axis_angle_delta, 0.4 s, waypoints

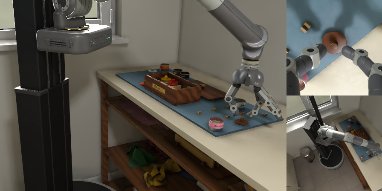R 741 77 59, 0 0 -100, 100 1 0, 25, tips 0 -25 175, 30 125 157, 0 24 178, -30 125 157. Base. Camera 737 -1137 516, -30 90 -33, 94 33 4

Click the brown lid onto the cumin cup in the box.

position: 0.0 0.0 -1.5; gripper: 1.5; thumb: 0.0 0.4 0.0; index: 0.0 0.1 0.0; middle: 0.0 -0.6 0.0; ring: 0.0 0.0 0.0
base: 0.0 0.0 0.0
